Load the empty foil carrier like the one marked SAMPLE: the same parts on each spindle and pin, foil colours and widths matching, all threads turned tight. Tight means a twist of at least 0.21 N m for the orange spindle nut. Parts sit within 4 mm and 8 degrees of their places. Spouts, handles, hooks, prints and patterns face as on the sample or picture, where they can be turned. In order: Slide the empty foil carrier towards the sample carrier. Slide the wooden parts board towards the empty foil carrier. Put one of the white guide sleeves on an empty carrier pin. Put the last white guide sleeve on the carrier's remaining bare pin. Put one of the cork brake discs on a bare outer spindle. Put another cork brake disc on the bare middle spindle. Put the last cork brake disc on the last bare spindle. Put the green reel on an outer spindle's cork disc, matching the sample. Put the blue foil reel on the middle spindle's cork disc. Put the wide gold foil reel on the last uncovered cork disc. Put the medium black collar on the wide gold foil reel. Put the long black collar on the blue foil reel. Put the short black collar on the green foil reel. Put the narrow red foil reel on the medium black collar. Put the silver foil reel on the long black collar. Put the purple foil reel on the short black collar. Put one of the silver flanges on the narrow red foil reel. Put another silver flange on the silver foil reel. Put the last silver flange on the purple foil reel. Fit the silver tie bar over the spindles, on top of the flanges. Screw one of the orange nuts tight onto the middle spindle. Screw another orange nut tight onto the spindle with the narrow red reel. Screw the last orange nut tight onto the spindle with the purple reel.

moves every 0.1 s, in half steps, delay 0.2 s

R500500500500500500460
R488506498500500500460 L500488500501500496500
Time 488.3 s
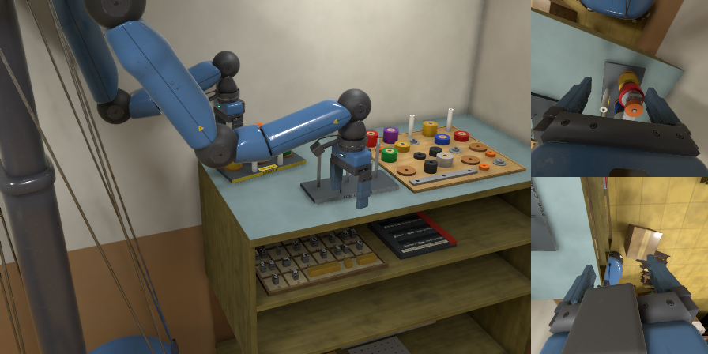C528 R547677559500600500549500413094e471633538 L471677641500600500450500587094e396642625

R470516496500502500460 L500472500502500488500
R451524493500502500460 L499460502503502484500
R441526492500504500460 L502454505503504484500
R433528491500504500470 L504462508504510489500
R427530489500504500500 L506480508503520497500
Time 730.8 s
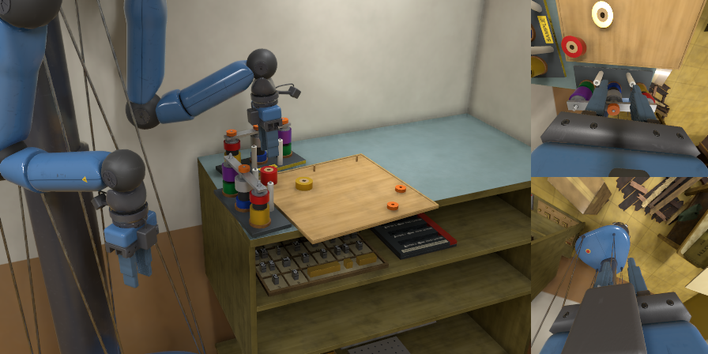C528 R437677479500600500453500412030e366628516 L506663600509600499542495410040e429636600

L601506537495452503500
L599518537497450508500
L595532536498450510500
L590546533498450512500
L586556531498450512500
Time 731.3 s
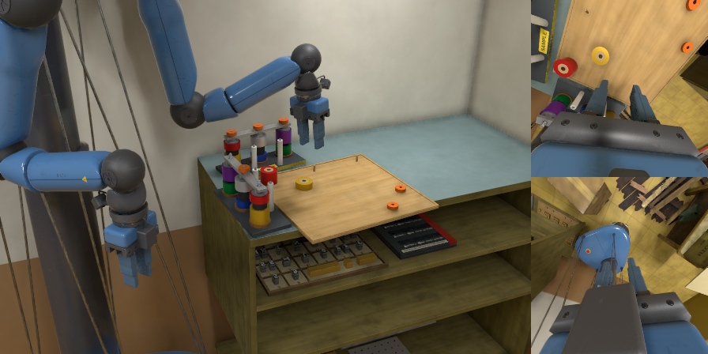C528 R437677479500600500453500412030e366628516 L533666610507600500578495438040e457634602

L582560530499452506500
L580562530500456500500
L578562529500460498500
L577560527500464498500
L567552523500470498500
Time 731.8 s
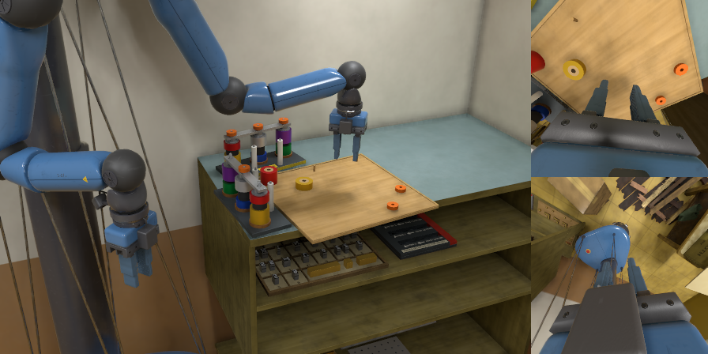C528 R437677479500600500453500412030e366628516 L557682619499600499598501478040e480625607

L554542519500478498500
L536530512500486498500
L521518506
L508508501500498498500
hold
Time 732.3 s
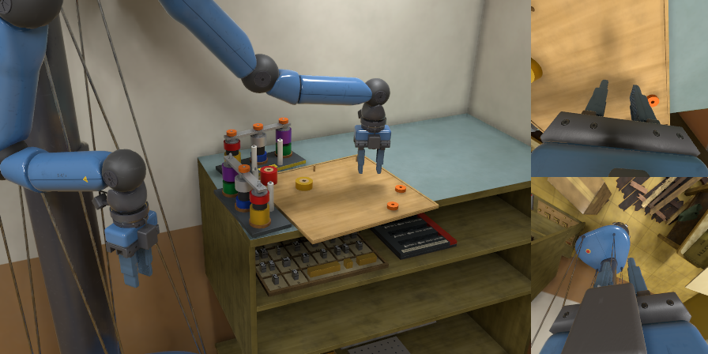C528 R437677479500600500453500412030e366628516 L571693624500600499600500500040e496613611

hold
hold
L500502500
hold
B502498495
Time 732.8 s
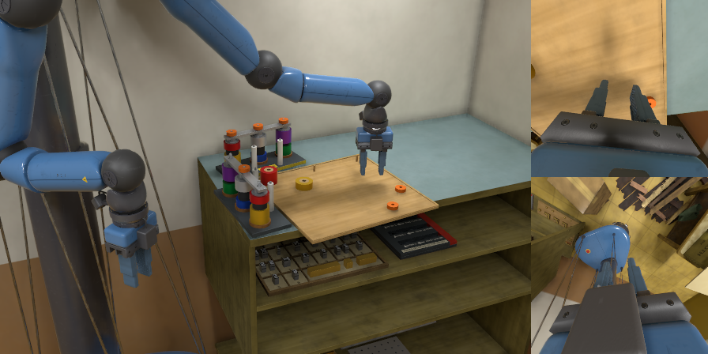C528 R437677479500600500453500412030e366628516 L572694624500600499600500500040e496613611

B505491481
B510483465
B512479457
B511482461
B507489476
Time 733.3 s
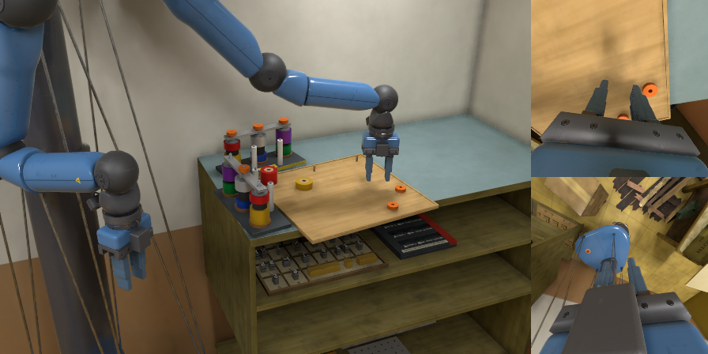C528 R432676473500600499447500415030e364628512 L578694607501600498600499493040e502613595

hold
hold
L497502518498500500500
hold
hold
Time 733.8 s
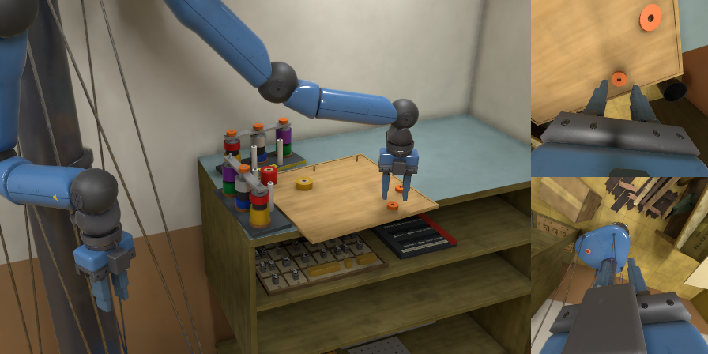C528 R428677465500600500442500418030e363628511 L581694591500600500599500487040e504613587

hold
hold
hold
hold
hold
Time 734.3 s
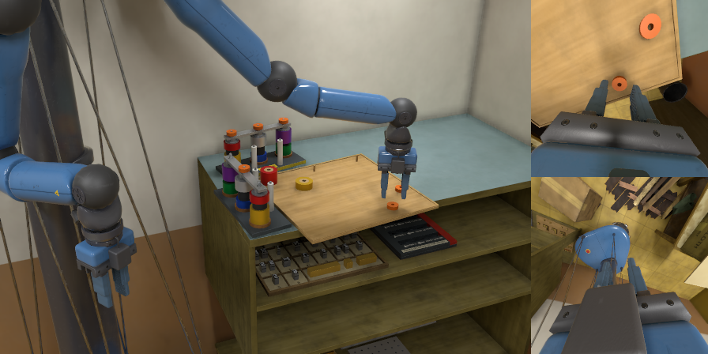C528 R428677464500600500442500418030e363628511 L581694590500600500599500487040e504613587

hold
hold
hold
hold
hold
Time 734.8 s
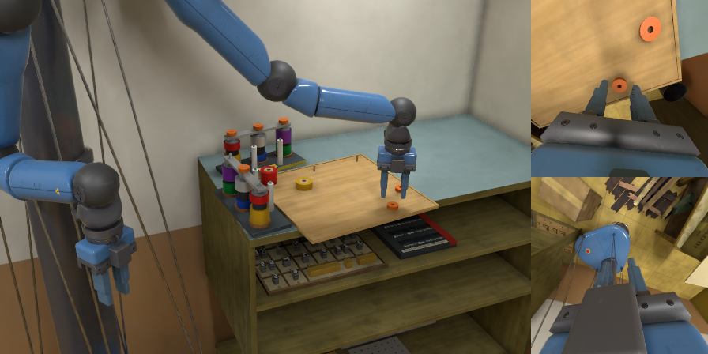C528 R428677465500600500442500418030e363628511 L581694591500600500599500487040e504613588

L504484510500506500500
L507466520500514500500
L513442532500526500500
L519428543500538500500
L524426555500544500500
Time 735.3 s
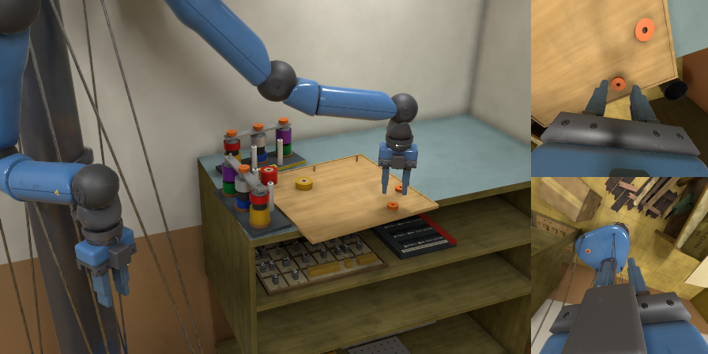C528 R428677465500600500442500418030e363628511 L582689594500600500598500480040e504613589

L526436563500546502500
L526460563500540502500
L524484557500530500500
L519496543500518500500
L513498526502508500500
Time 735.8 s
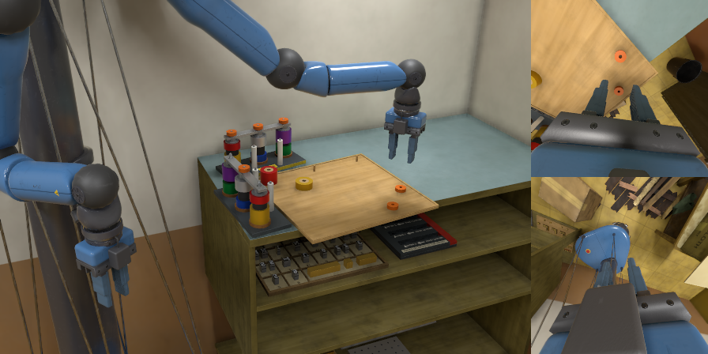C528 R428677465500600500442500418030e363628511 L589673609499600500583500444040e512604597

L506498512502502498500
hold
L498500498500500500500
hold
hold
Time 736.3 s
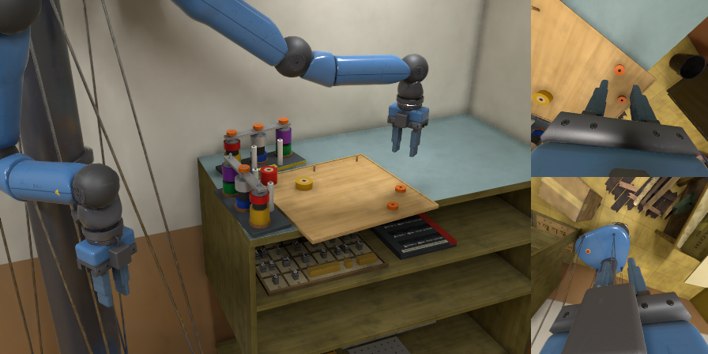C528 R428677465500600500442500418030e363628511 L591673614500600500579500439040e514601599

hold
hold
L500498498
L500498496
hold
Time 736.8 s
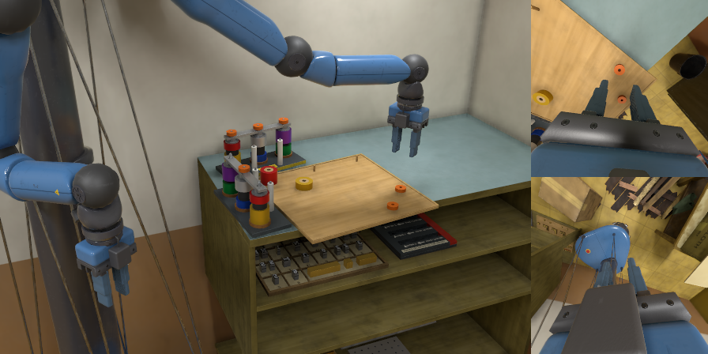C528 R428677465500600500442500418030e363628511 L591673614500600500579500439040e514601599

L500500500
hold
hold
R500504500 L500504500
R500516500e500516500 L500516500e500516500
R500532500e500534500 L500530500e500536500
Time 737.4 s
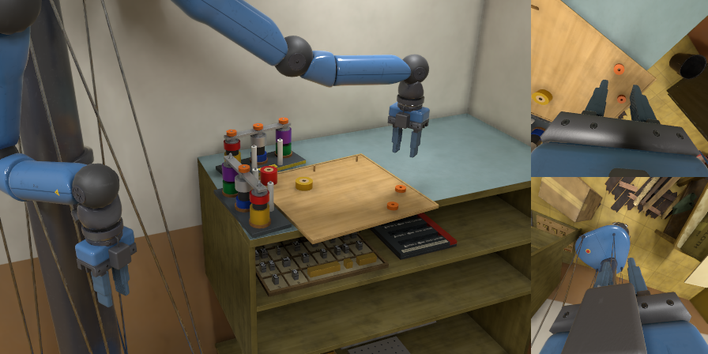C528 R428677465500600500442500418030e363628511 L591674614500600500579500439040e514601598

R500544500e500544500 L500544500e500544500
R500550500e500542502 L502552500e502540500
R500550500e500542502 L500552500e502540500
R500544500e500540500 L500544500e500542500
R500540500e500540500 L500538500e500542500
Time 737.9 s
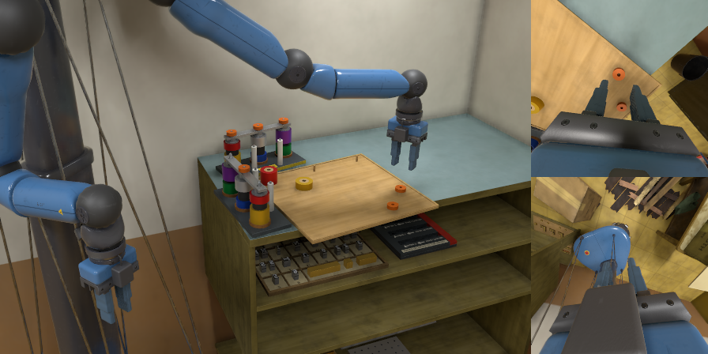C528 R428689465500600500442500418030e363638511 L592686614500600500579500439040e515611599

R500536500e500542500 L498536500e498542500
R500526500e502540500 L498526500e496546500
R500512500e502526500 L500512500e496530500
hold
hold
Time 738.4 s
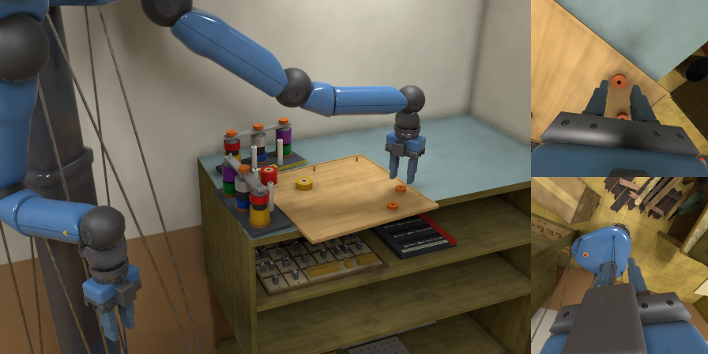C528 R428697465500600500442500418030e363648511 L591694614500600500579500439040e514622598

hold
hold
L492500486500494500500
L487500470500486500500
L480502453500472500500
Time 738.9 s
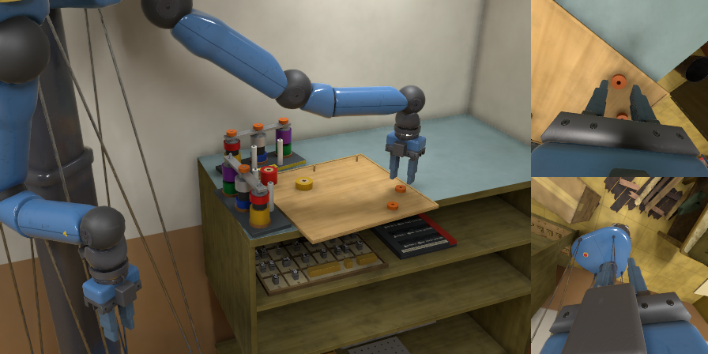C528 R428697465500600500442500418030e363648511 L591694613500600500580500441040e513623598

L474500443500462500500
L472500439500458500500
L474500441500458500500
L478502449498462500500
L481502457498470500500
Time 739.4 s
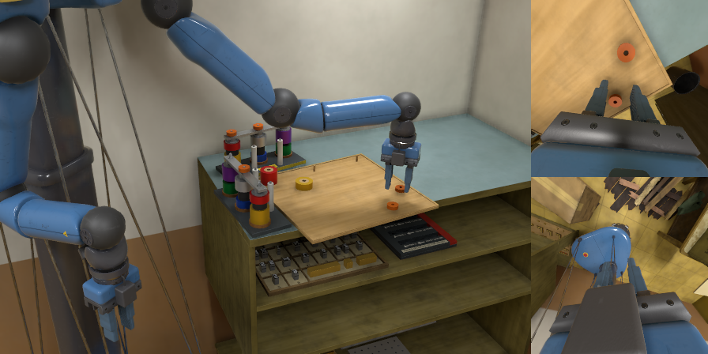C528 R428697465500600500442500418030e363648511 L584694598500600500596500471040e505633590

L485500467500482500500
L491500480500490502500
L496500490
hold
hold
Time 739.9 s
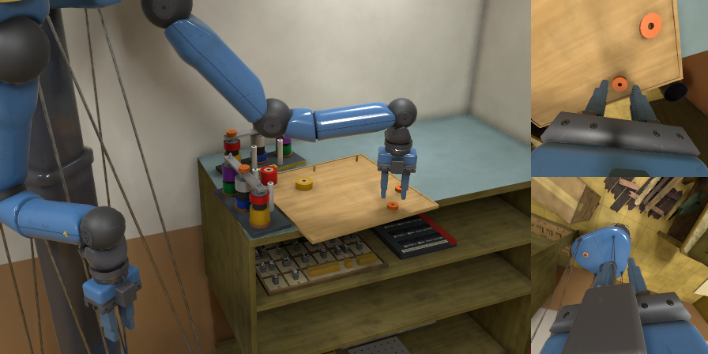C528 R428697465500600500442500418030e363648511 L581694590500600500599500487040e501636587

hold
R498496500 L498496500
R498484500e500482500 L498482500e498486500
R500466500e500466500 L500466500e498468500
R500454500e502458498 L500454500e500458500
R500450500e502460498 L498450500e498460500
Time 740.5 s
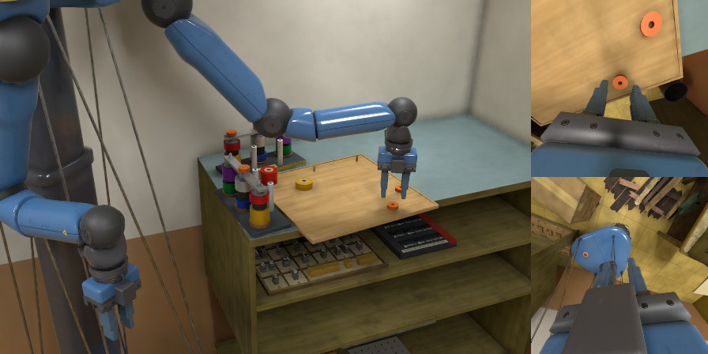C528 R428694465500600500442500418030e363645511 L581691590500600500599500487040e501633587

R500452500e502460500 L500452500e498460500
R500460500e500460500 L500460500e500460500
R500462500e500460500 L500462500e498460500
R500464500e500460500 L500462500e498460500
R500470500e498458502 L500470500e498460500
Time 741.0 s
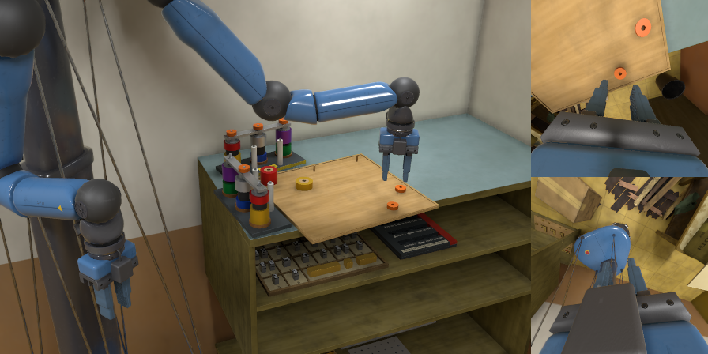C528 R428682465500600500442500418030e363634511 L581679590500600500599500487040e501622587

Re498472502 L500486500e498474500
hold
hold
hold
hold
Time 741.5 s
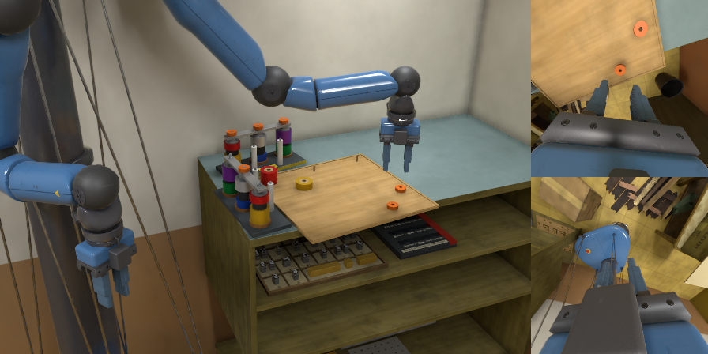C528 R428677465500600500442500418030e363628511 L581674590500600500599500487040e501616587

L502516500500492500500
L502534500500482498500
L502554500500470498500
L500566502500462500500
L500564502500462500500
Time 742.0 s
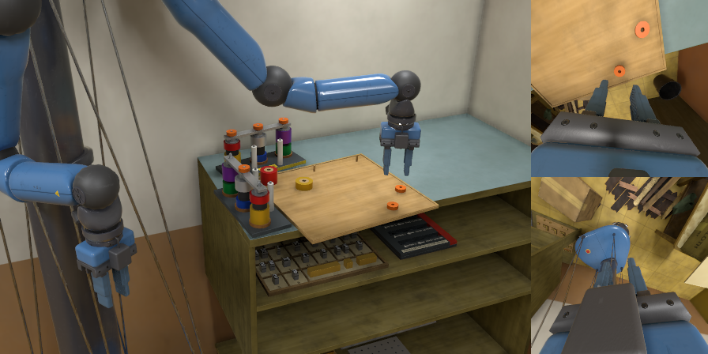C528 R428677465500600500442500418030e363628511 L581679590500600500600500496040e502616587

L502556500500466500500
L502542500500478500500
L500524500500488500500
L498510500
hold
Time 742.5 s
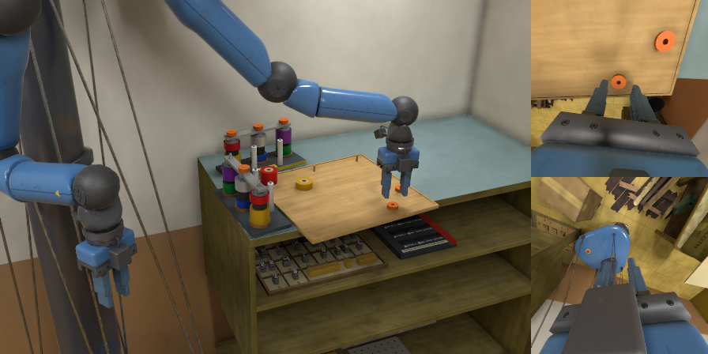C528 R428677465500600500442500418030e363628511 L582694590500600500597500525040e505613587

hold
hold
L500500500
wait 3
L498516500
L498532500
